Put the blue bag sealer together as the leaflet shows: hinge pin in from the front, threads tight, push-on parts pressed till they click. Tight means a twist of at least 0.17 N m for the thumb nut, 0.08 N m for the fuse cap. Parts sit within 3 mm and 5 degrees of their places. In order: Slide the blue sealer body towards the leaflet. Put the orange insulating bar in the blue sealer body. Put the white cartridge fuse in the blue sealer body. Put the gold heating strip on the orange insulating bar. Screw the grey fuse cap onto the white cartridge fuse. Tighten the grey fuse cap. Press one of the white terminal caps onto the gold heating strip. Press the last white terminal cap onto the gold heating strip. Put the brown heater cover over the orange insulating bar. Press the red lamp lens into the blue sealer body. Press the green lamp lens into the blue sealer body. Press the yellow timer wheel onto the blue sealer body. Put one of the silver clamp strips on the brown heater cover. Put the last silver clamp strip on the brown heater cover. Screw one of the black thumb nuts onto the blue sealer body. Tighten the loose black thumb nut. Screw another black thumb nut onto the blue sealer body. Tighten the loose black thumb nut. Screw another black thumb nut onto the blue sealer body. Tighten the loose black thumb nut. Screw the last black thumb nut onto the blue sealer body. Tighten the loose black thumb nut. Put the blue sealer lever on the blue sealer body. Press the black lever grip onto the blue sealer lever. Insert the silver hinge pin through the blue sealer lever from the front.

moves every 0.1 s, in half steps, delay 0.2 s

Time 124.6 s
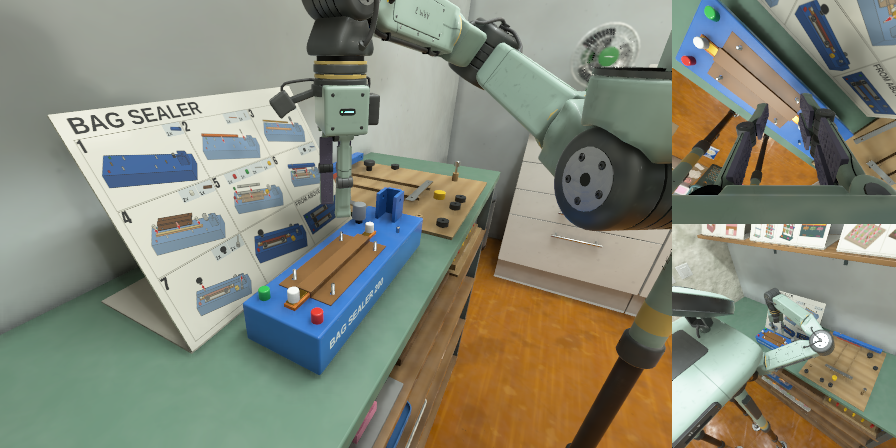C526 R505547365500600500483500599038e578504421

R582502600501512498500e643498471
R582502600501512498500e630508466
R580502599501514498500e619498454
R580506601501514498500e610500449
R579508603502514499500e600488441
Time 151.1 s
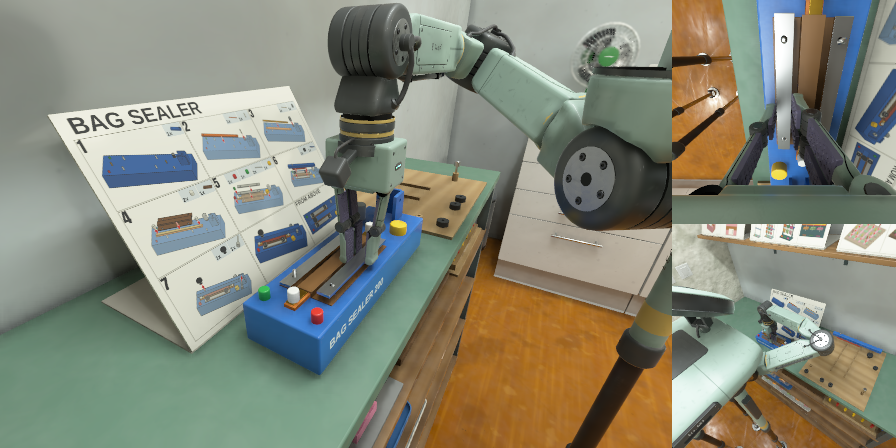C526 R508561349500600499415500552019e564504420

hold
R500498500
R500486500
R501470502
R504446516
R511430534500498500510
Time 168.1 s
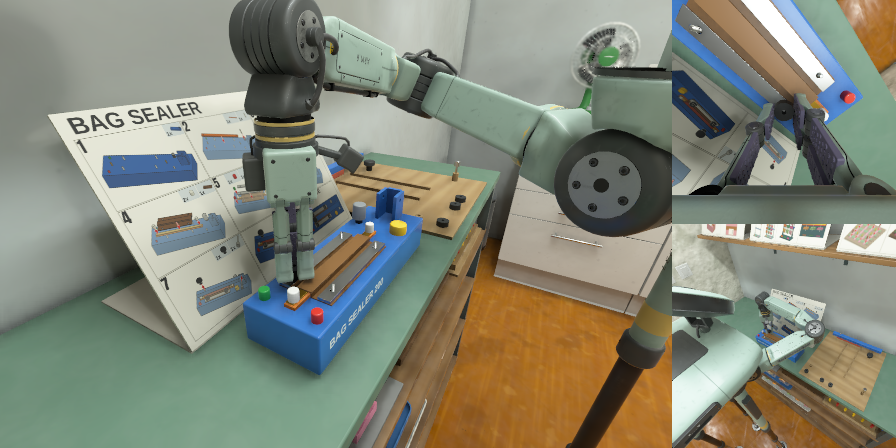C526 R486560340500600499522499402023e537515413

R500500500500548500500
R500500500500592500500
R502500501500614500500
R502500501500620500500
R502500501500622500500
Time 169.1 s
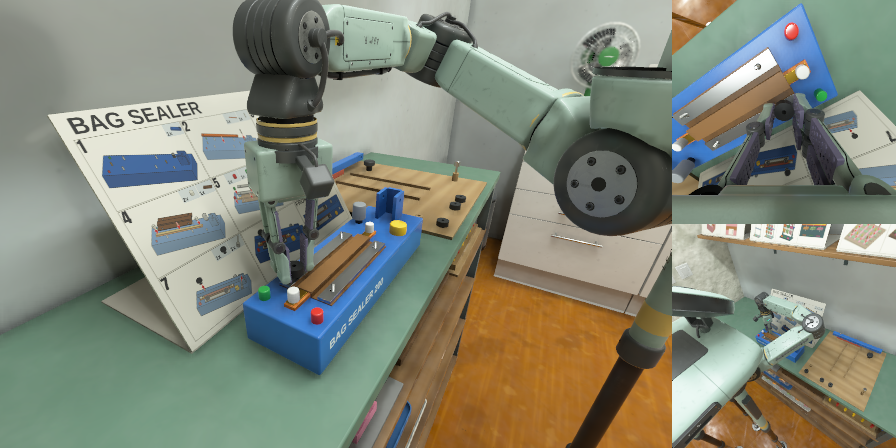C526 R486560340499600500404499474022e542501412

R501500496500620500500e496502499
R501500496500618500500e497498497
R499500496500620500500e494502498
R499500496498620499500e494508500
R499500498498622499500e498504501
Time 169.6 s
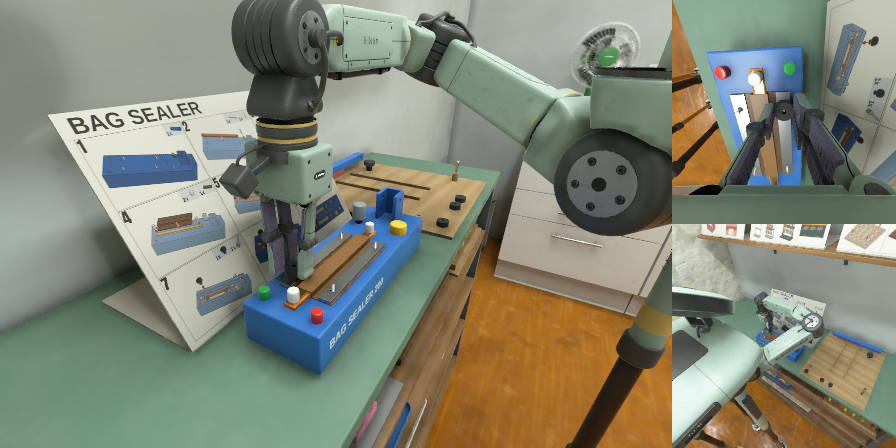C526 R486560340499600501432499573022e541500411

R499500498500622500500e494504498
R497500497500620500500e498500499
R497500497499620502500e498502499
R497500497499618502500e500500500
R496500499499618502500e499504502
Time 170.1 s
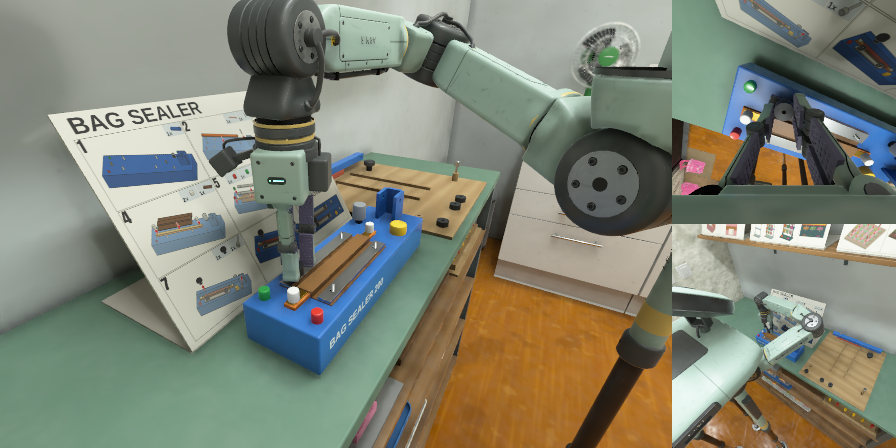C526 R486560340501600501535499594022e541501411

R496500499500618500500e500500500
R496500499500614500500
R496500499500572500500
hold
R498500499500504500500
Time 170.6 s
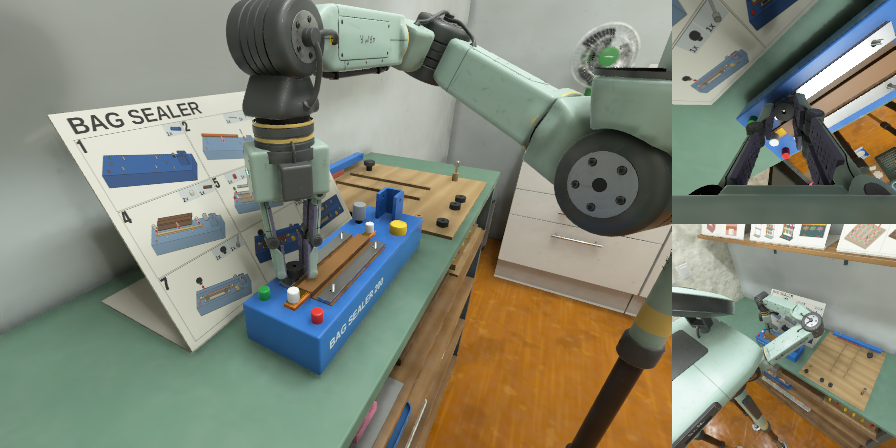C526 R486560340501600500598499518022e542498410

hold
hold
R496500499499548502500e492522506
R498500501500588500500
R498500501500570500500
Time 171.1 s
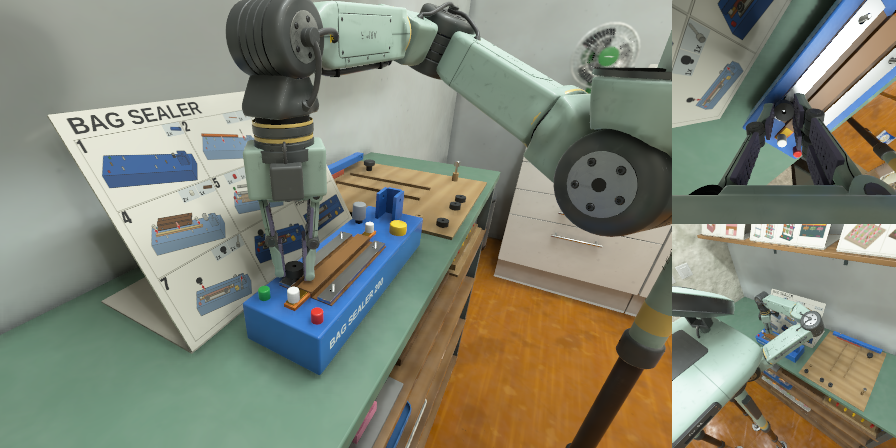C526 R486560340501600500599499510022e542499410

R498500499500526500510
R498500499500504500508e498506501
hold
hold
R500500500502492501500
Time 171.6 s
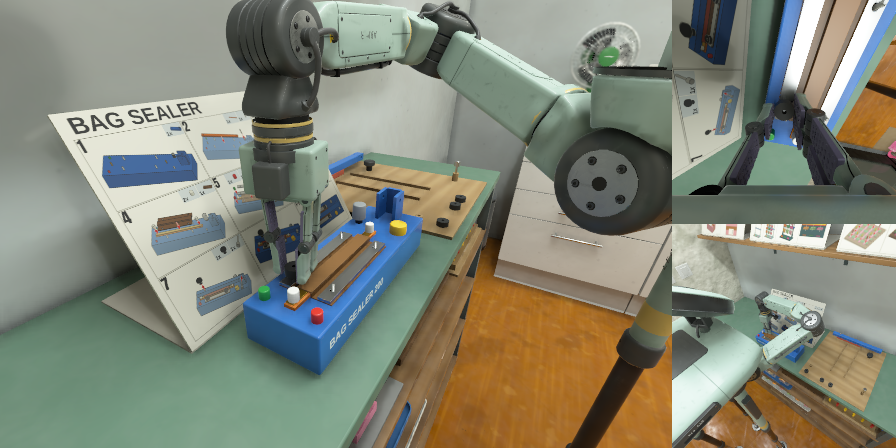C526 R485560340501600499595499470030e542498410

R500500500500452500500
R500500500500408500500
R500500500500386500500
R501500498500384500500e481548507
R501500498500382500500
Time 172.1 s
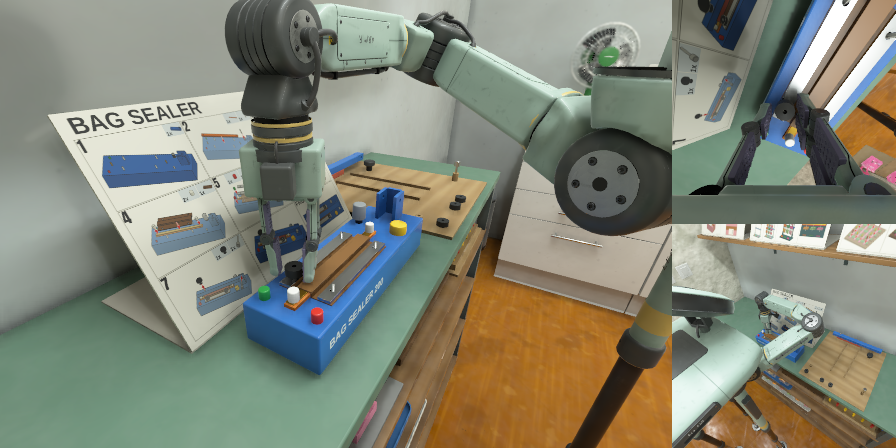C526 R485560340501600500599499513030e540504412

R500502500500382500500
R502500501500382500500e491524502
R502500501500382500500e498510501
R502500501500382500500e499508502
R500502500500384500500e504494501
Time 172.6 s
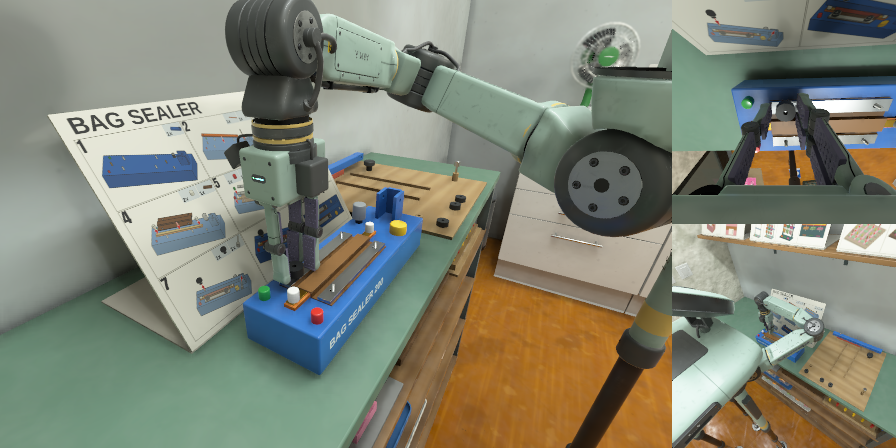C526 R486560340501600501535499594030e537512413

R500500500500380500500
R500498500500382500500e500500500
R500500500500384500500e503502503
R500500500500382500500e503502503
R502500501500384500500e504498501
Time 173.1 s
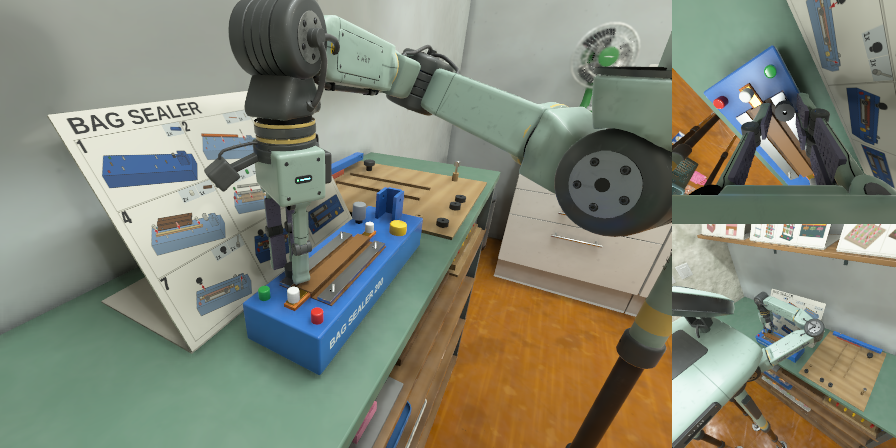C526 R486560340500600501435499576030e537513413

R499500502500382500500
R499500502500382500500e502500501
R500502500500382500500e502500501
R500500500500380500500e499508502
R500500500500380500500e500502500
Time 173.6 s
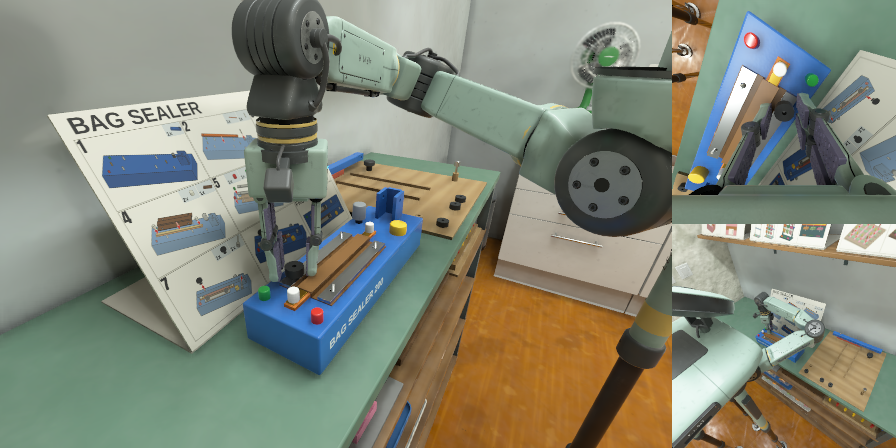C526 R486560340499600500402499480030e538513413

R498500501500380500500
R499500502500392500486e504490499
R498500499500430500500e508478500
hold
R500500500500496500500
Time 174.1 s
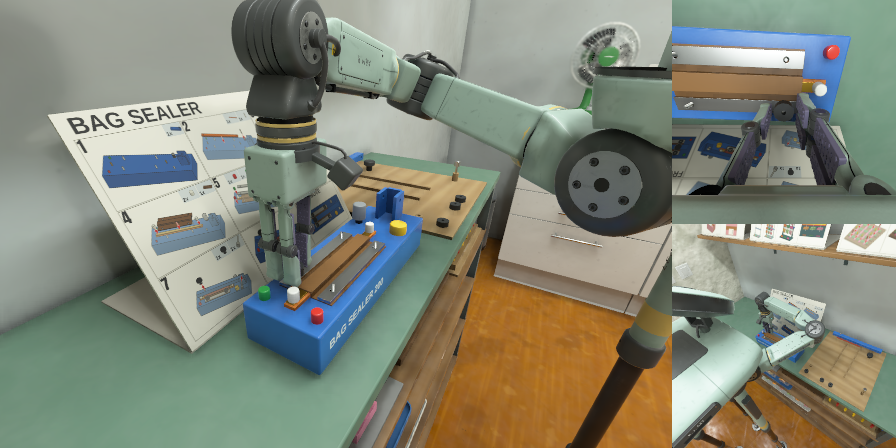C526 R486560340499600499466499406028e538512413

hold
hold
R500500500500508500493
R500500500500548500500
R502500501500592500500
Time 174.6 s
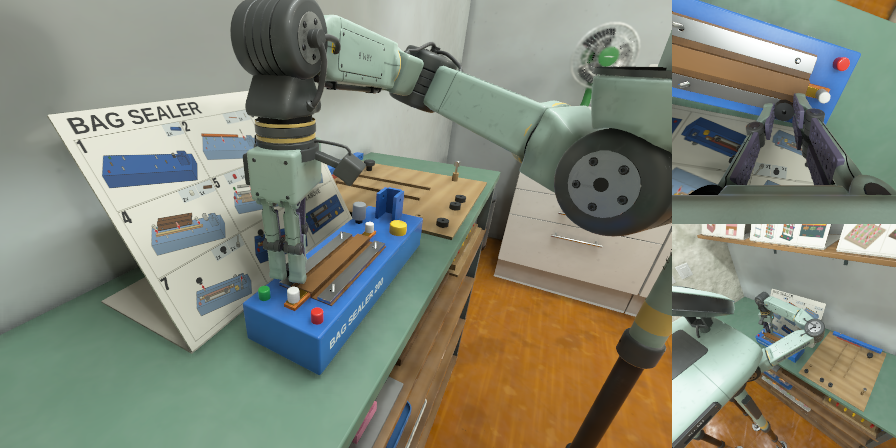C526 R486560340499600499470499405022e538512413

R502500501500614500500
R502500499500618500500
R502500499500618500500
R501500498500616500504e504482495
R501500498500618500500e502492499
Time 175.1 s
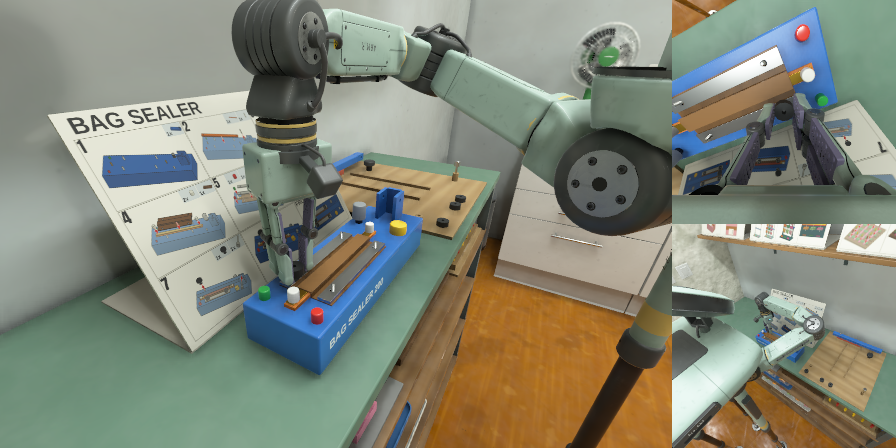C526 R486560340499600500408499460022e542501412

R501500498498616499500e499504502
R501500498500620500500e500496500
R501500496500616500500e496504501
R499500496500618500500e497496497
R499500498499618502500e496504499
